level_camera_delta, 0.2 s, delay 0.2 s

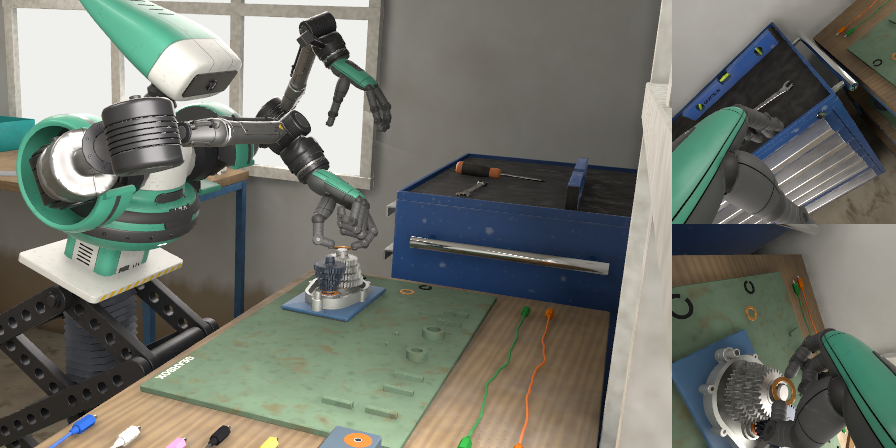R 28 331 1214, -1 92 -40, 100 1 0, 15, tips 17 25 107, 17 67 108, 6 44 68, -10 41 60, -21 40 54. L 49 157 1608, 0 100 0, -92 0 39, 96, tips 15 12 123, 21 -106 124, 4 -106 125, -13 -107 122, -28 -104 102. Base. Camera 422, 1 23 97, 100 -5 0

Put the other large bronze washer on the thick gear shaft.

R500503496511500500497t499501498i500497499m500500500r500500500l500500500 L500500499 B500500500
